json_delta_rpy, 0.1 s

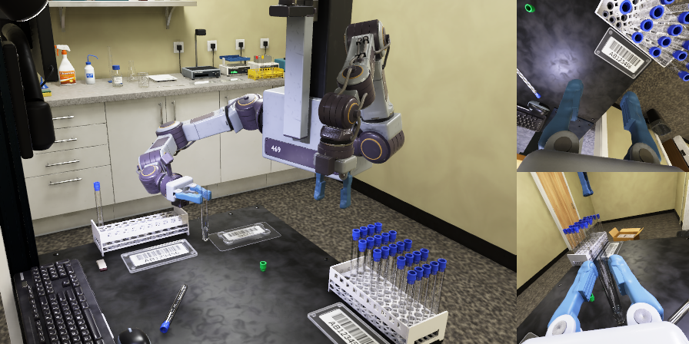R 407 -47 203, -7 100 0, 100 7 0, 14. L 353 288 286, 0 0 -100, 0 100 0, 45. Base. Camera 1114 764 673, -70 -62 -35, -67 74 1

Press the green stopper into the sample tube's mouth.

{"right": {"position": {"x": -2.7, "y": 6.7, "z": -4.0}, "rotation": {"roll": 0.1, "pitch": -0.1, "yaw": -1.2}, "grip": 0.00}, "left": {"position": {"x": -4.1, "y": -19.4, "z": -14.1}, "rotation": {"roll": 0.2, "pitch": 0.0, "yaw": 0.0}, "grip": 0.53}}
